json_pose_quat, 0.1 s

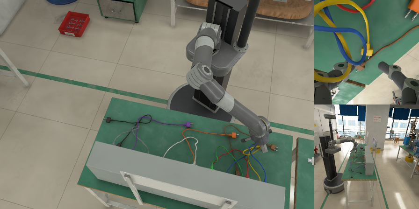R 276 551 880, -24 17 -96, -61 -79 1, 47, tips 0 -36 176, 30 124 157, 0 35 178, -30 118 163. Base. Camera 1091 554 2471, -35 -35 -87, -64 77 -5
{"arm": {"position": [0.276, 0.551, 0.880], "rotation": [0.042, -0.935, 0.322, 0.142], "gripper": 0.047, "thumb": [0.000, -0.036, 0.176], "index": [0.030, 0.124, 0.157], "middle": [0.000, 0.035, 0.178], "ring": [-0.030, 0.118, 0.163]}, "base": [0.000, 0.000, 0.000]}

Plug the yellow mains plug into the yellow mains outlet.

{"arm": {"position": [0.274, 0.550, 0.848], "rotation": [0.028, -0.962, 0.236, 0.137], "middle": [0.000, 0.034, 0.178], "ring": [-0.030, 0.124, 0.157]}}
